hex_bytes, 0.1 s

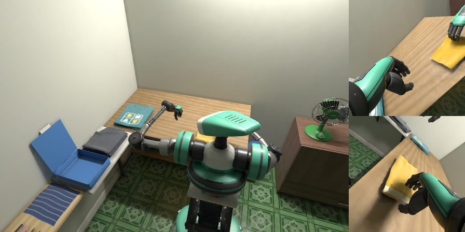R 358 1191 1245, -11 99 5, -93 -12 36, 60, tips 14 9 124, 21 84 125, 4 84 125, -12 84 121, -27 87 109. L 2 1009 1279, 5 100 7, -53 8 -85, 26, tips 15 -26 125, 21 -68 125, 4 -67 125, -13 -68 122, -28 -70 109. Base. Camera 1238, -2 61 79, 100 3 0

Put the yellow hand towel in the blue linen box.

8057F5838800800800616800800800800800800800800800800800800800800800800800800800800800BA5800800800800800800800800800800800800800800800800800800
